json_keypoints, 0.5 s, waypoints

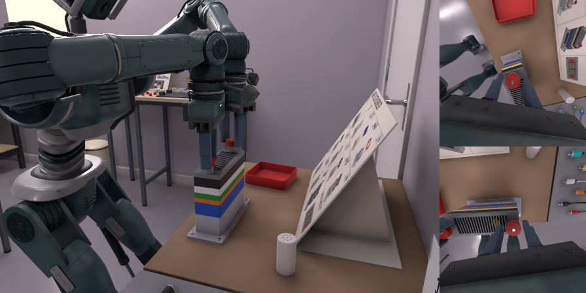R 416 -208 169, 0 0 -100, 2 -100 0, 41. L 436 -66 170, 0 0 -100, 76 -65 -1, 40. Base. Camera 573 -824 393, -20 93 -30, 98 21 -1
{"right": {"points": [416.2, -208.3, 289.5, 415.7, -177.6, 169.6, 417.1, -238.1, 169.4]}, "left": {"points": [436.9, -66.1, 289.6, 459.2, -85.1, 169.5, 413.5, -46.2, 169.8]}, "base": [0.0, 0.0, 0.000]}

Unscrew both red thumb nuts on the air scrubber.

{"right": {"points": [416.5, -208.9, 289.4, 443.0, -193.7, 169.5, 390.0, -222.4, 169.3]}, "left": {"points": [435.9, -66.8, 289.9, 428.9, -95.3, 169.7, 443.2, -36.7, 170.1]}, "base": [-0.1, -0.2, 0.000]}
